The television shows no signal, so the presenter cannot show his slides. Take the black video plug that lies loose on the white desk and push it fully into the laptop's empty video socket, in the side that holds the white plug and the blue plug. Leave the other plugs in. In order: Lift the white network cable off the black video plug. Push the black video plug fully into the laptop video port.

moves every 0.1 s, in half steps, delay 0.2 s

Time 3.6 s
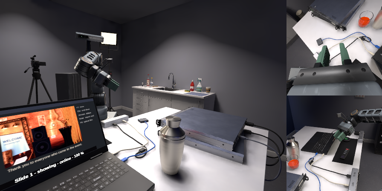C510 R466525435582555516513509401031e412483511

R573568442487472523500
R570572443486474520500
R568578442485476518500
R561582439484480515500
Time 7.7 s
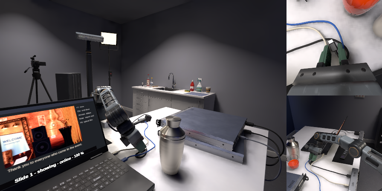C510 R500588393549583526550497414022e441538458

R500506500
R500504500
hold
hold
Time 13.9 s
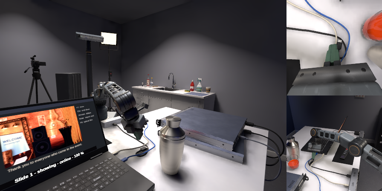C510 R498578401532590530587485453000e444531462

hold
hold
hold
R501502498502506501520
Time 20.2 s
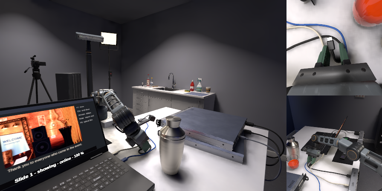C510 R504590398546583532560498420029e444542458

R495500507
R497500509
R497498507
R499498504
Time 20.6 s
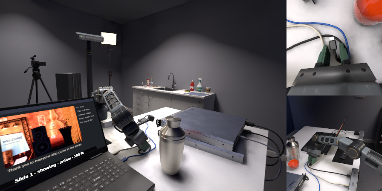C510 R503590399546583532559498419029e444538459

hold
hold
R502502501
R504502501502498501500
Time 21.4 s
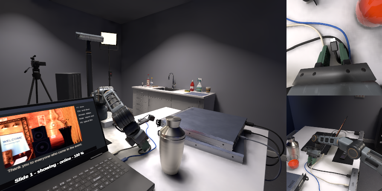C510 R504590400545583534561499421029e444538459

R512502509500496500500
R508502507
R505502504500500500471
hold
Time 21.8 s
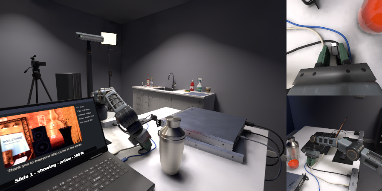C510 R506590402543583535563500422029e446540459

hold
hold
hold
hold
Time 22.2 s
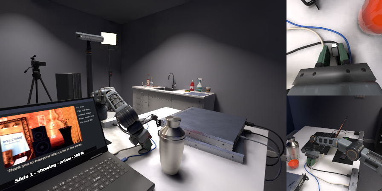C510 R507590402543583535563500422023e446540460

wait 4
R500496500
R500490500
R497476503498492499500
R492466505492480499500
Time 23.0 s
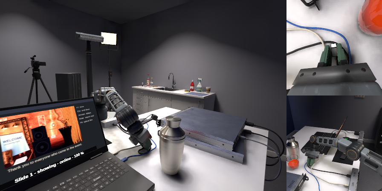C510 R507590402543583535563500422019e446539460

R483462506485466499500
R475462510481454499500
R472468513480446501500
R470476512480442503500
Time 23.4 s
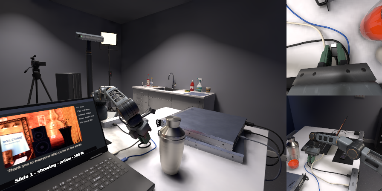C510 R504583403537586536577494436019e446537460

R469484510481440506500
R469488508481440506500
R472494507483438506500
R473496505485438507500
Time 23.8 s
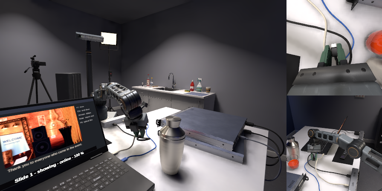C510 R498578406519592535597489477019e447533462

R475496499486438508500
R475498497486438508500
R479500494488438508500
R479498492490440509500
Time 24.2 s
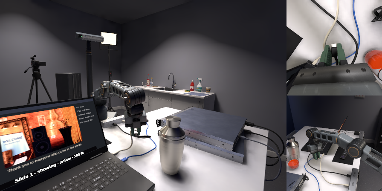C510 R492577406499596529597493524019e448531464

R480498490490438509500
R481498487491438512500
R484498486493438512500
R487500482493438512500
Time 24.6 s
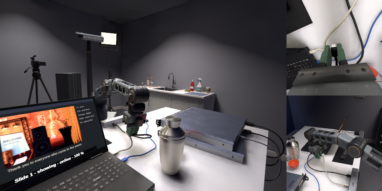C510 R487576404482597517575503566019e450528467

R488498481493438512500
R489498479495438513500
R490498475496438516500
R493500474498438516500
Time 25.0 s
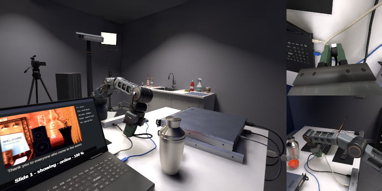C510 R484576400468595501537511592019e451525469

R495502473498438516500
R494504470498438516500
R496508471499440519500
R498514471501440520500
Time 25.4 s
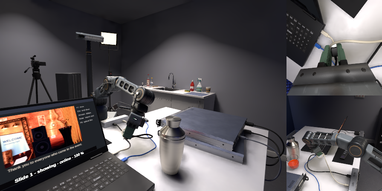C510 R483576395461591485495514599019e452523471

R500520472502444518500
R499522474503448516500
R500524477503454516500
R499524480501462513500
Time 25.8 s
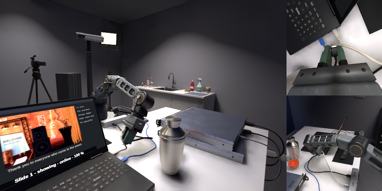C510 R482579388460585467447508584019e452521472

R499520485501472509500
R500512489502482505500
R499504491501492503500
hold
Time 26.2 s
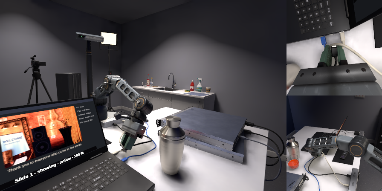C510 R482584386462583459427500568019e452521472

R500500494
hold
hold
hold
R501498496499502497500
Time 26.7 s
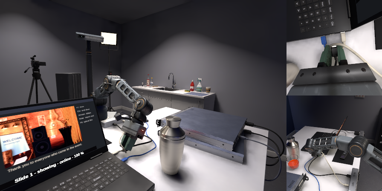C510 R482585385462583459426499567019e452522472

R503496499502506494500
R505494504503510491500
R508494507505516487500
R511492511506520483500
R510492514508524484500
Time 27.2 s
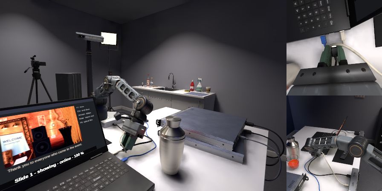C510 R483584386463585462429501570019e452522472

R509490516506528483500
R509490516504532482500
R507486515505534481500
R507486515503534480500
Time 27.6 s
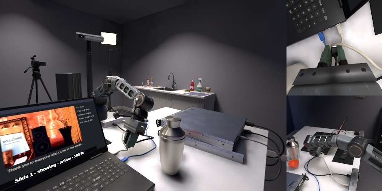C510 R485582389468590471442505581019e452523471

R508486514503532482500
R508486514504530484500
R507490511502524488500
R504494508501514492500
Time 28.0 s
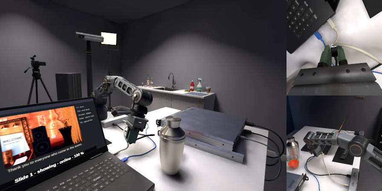C510 R487579392475595480466510593019e451522471

R502496505501506496500
hold
hold
R502496501499502497500
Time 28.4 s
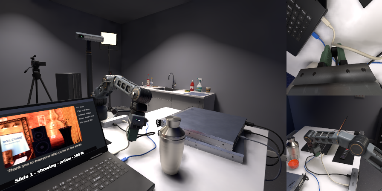C510 R488577394479597485479511597019e450521471

R504492500500506496500
R510488502500510494500
R515484501500512489500
R516480502499512487500
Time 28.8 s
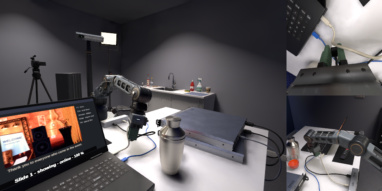C510 R489577394480597485480511597019e450521471

R514480503500514489500
R510486502501512492500
R508492501500506494500
R502494501
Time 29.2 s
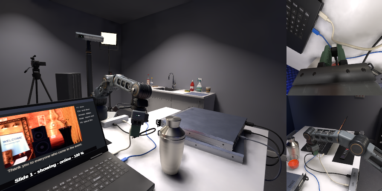C510 R492573394486598486490513599019e450521471

hold
hold
hold
R500500500
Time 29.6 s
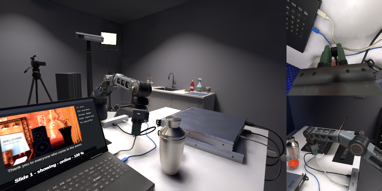C510 R493572394489598486495513599019e450521471

hold
hold
R499502497499496504500
R495504496499490508500
R492508493500480513500
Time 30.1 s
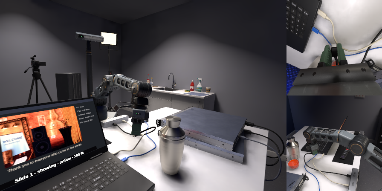C510 R493572394489598486495513599019e450521471

R489512489497472518500
R485514488496468522500
R486514486496466522500
R486514486496466522500
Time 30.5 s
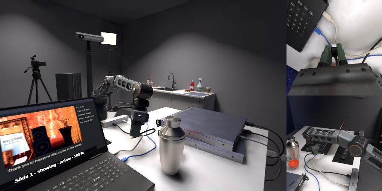C510 R491573392482597484480513597019e451523470

R486514486497466525500
R484516486495466524500
R485518484494468521500
R484520486493472519500
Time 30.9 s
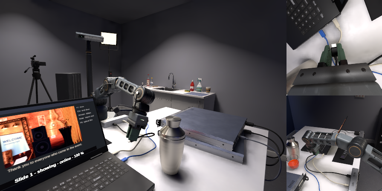C510 R488576390471592475454509588019e452524470

R484524486494474517500
R486522486492476516500
R487520484493478514500
R491516490496484511500
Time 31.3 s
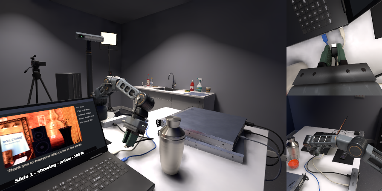C510 R484581386464586464434504575019e452523471

R494510493497490507500
R497504497
hold
hold
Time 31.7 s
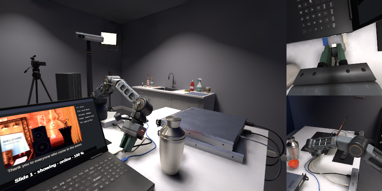C510 R482585384462581456425500566019e452522472

R498502499
R497506497
R493510495
R492512493501498498500
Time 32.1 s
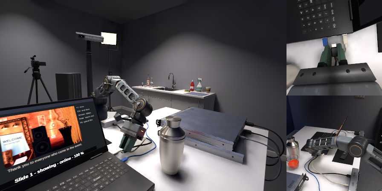C510 R482585383462581456425501566019e452522472

R491514490
R489514489
R491510490
R492504493500498500500
